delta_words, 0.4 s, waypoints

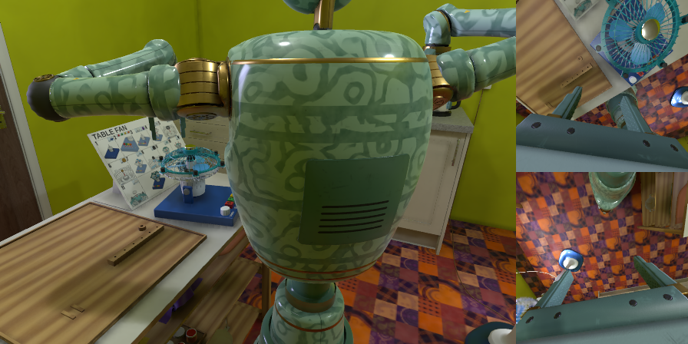R 484 172 943, 0 100 0, -91 -1 41, 110. L -257 260 907, 0 100 0, 95 0 31, 70. Base. Camera 573, 0 38 92, 100 0 0

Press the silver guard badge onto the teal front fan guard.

done
